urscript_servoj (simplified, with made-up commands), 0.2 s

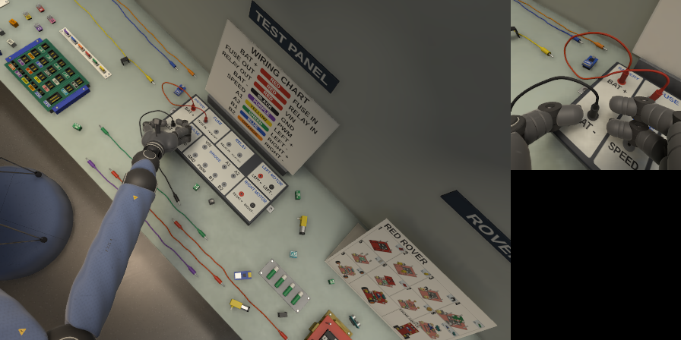R joints 74 64 -100 111 -16 -10 161, 814 -240 69, 57 54 -62, 74 -66 10, 28, tips 0 -26 159, 15 25 160, -15 24 160. Torso joints 721. Base. Camera 619 -747 1277, 28 17 -94, 83 -53 15
servoj([1.2912, 1.1204, -1.7405, 1.9392, -0.2867, -0.1814, 2.8108])
rq_move(208)
set_thumb([0.000, -0.026, 0.159])
set_index([0.015, 0.025, 0.160])
set_middle([-0.015, 0.024, 0.160])
set_torso([0.721])
set_base([0.000, 0.000, 0.0000])

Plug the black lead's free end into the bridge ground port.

servoj([1.3407, 1.1653, -1.7313, 1.9864, -0.3618, -0.1787, 2.8287])
rq_move(207)
set_index([0.015, 0.024, 0.161])
set_base([0.000, 0.000, 0.0001])
